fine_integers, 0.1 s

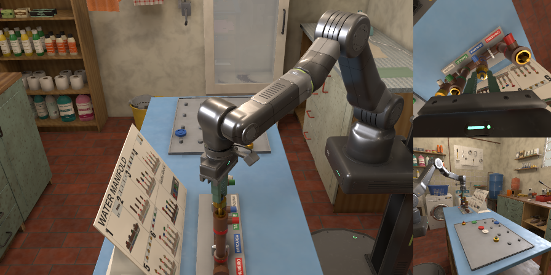R 593 373 190, 0 -1 -100, 49 87 -1, 23. Base. Camera 602 1077 791, 2 -85 -52, -100 -1 -3
59284,37291,19004,-8038,-30357,98,2260,0,0,0

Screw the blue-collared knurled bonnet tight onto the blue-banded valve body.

59239,37214,18747,-2497,-31375,33,2260,-1,-5,-5
